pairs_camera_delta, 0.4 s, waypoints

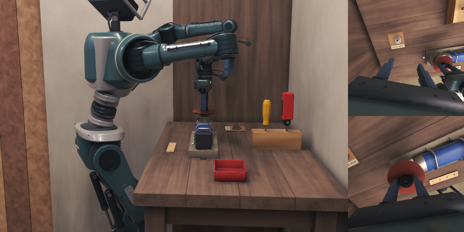R 131 -39 1836, 0 98 19, -25 18 -95, 39. L 257 -204 1983, 1 98 18, -45 16 -88, 62. Base. Camera 448, 0 -98 -18

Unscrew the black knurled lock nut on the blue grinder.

R: position x=+0 y=+0 z=+0 rotation rx=+0.2 ry=+52.0 rz=+9.8 | L: position x=+0 y=+0 z=+0 | base forward=+0 left=+0 turn_left=+0.0
